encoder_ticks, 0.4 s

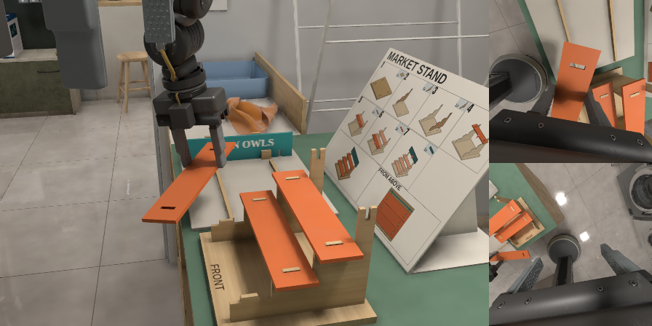R joints 135 28 -119 110 -71 35 168, 480 -220 419, 0 0 -100, 0 -100 0, 110. L joints 95 27 -118 130 -72 -22 90, 414 218 137, 16 6 -99, 97 -19 15, 55. Torso joints 854. Camera 593 -494 473, -14 90 -42, 99 15 0
3588,2363,694,3304,1241,2446,3964,110,3126,2359,703,3525,1230,1803,3070,55,854

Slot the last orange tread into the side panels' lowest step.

3587,2362,694,3305,1242,2444,3966,110,3086,2165,683,3399,1245,1785,3370,45,855
